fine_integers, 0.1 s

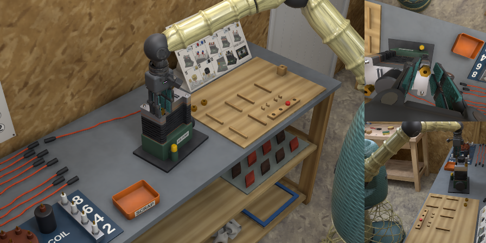R 782 117 240, 0 0 -100, 34 94 0, 34. Camera 92 1217 1197, 38 -69 -62, -88 -48 -1
78185,11667,23991,-5451,-30935,51,3409

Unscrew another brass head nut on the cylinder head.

78180,11632,24122,-12712,-28718,46,3409
